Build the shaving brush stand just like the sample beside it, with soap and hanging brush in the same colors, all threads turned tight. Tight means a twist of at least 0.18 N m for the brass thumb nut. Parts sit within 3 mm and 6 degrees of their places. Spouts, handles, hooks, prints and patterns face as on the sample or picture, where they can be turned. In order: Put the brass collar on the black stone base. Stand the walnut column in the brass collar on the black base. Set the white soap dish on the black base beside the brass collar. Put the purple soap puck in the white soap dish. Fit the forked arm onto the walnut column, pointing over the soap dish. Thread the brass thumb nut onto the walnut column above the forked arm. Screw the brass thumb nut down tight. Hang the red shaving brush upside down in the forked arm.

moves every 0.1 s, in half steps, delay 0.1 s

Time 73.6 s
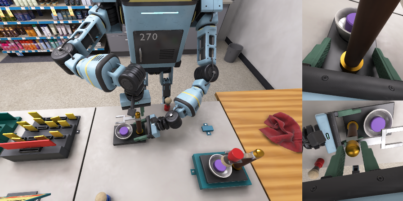C551 R490628334499600500404499471031e423581371 L482667334409540492491500600080e580619394

R501500498500382500500
R501502498500382500500
R499502497500380500500
R499500497500380500500
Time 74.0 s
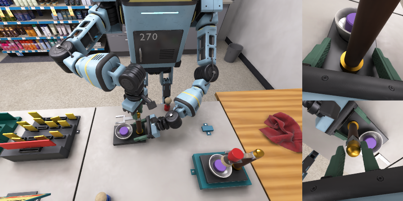C551 R490628334499600500461499408031e422579371 L482667334409540492491500600080e580619394

R499500497500382500500
R499502497500382500500
R499502497500382500500
R499502497500382500500
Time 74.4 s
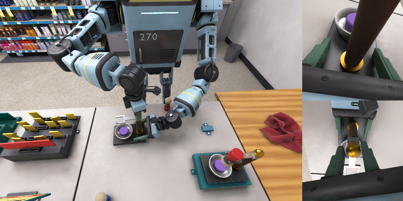C551 R490627334499600499537500407031e422576370 L482667334409540492491500600080e580619394

R499502497500382500500
R498502499500382500500
R498502499500382500500
R499502497500382500500
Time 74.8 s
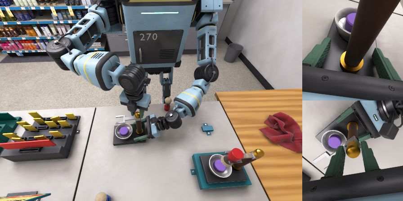C551 R490627334499600499595500469031e422575370 L482667334409540492491500600080e580619394

R499500497500384500500
R499500497500392500500
R501502498500420500500
R501502498500452500490
